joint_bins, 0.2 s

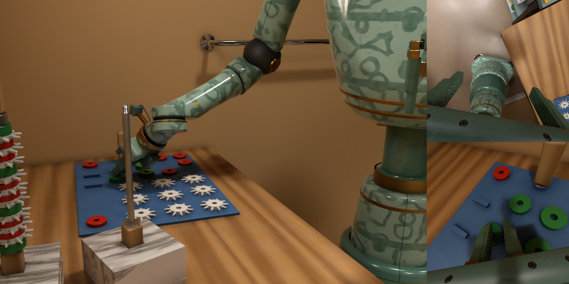R joints -25 16 32 82 139 70 72, 89 -651 32, -17 -70 -69, -97 24 -1, 19. L joints 94 12 -109 106 111 -86 119, 349 5 282, 0 0 -100, -1 -100 0, 110. Torso joints 499. Base. Camera 977 -145 393, -92 -28 -28, -29 96 1

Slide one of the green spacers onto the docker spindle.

128 128 128 129 128 129 128 60 128 128 128 128 128 128 128 255 128 128 128 128
